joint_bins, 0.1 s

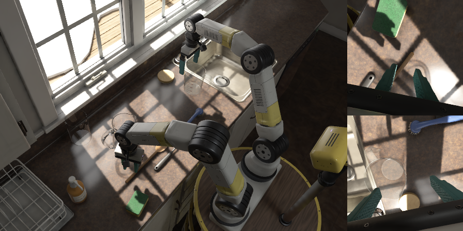R joints 9 28 0 72 -9 79 -8, 644 -293 209, 0 0 -100, 0 100 0, 110. L joints 12 14 -2 112 -11 52 -75, 506 292 99, 0 0 -100, 92 39 0, 39. Camera 24 726 1294, 34 -51 -79, -78 -62 7

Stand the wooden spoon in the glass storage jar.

128 128 128 128 128 128 128 255 131 130 130 129 127 125 113 91
